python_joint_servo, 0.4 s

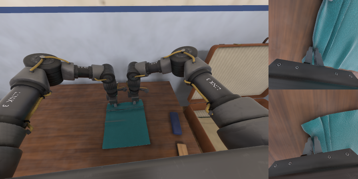R joints 91 3 -113 84 -68 7 78, 510 -46 145, -6 0 -100, -100 -5 6, 9. L joints 91 11 -112 91 -68 4 83, 500 96 145, -7 -1 -100, -100 -5 7, 8. Torso joints 697. Base. Head -6 49. Camera 127 -8 730, 66 -7 -75, -10 -100 0
right.servo_j([1.588, 0.054, -1.970, 1.460, -1.182, 0.123, 1.360])
right.gripper.move(0.009)
left.servo_j([1.589, 0.191, -1.961, 1.595, -1.188, 0.077, 1.457])
left.gripper.move(0.008)
torso.move(0.697)
base.move(0.000, 0.000, 0.000)
head.move(-0.100, 0.851)

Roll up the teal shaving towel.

right.servo_j([1.589, 0.069, -1.966, 1.531, -1.171, 0.039, 1.411])
right.gripper.move(0.007)
left.servo_j([1.591, 0.196, -1.962, 1.666, -1.185, -0.016, 1.517])
left.gripper.move(0.006)
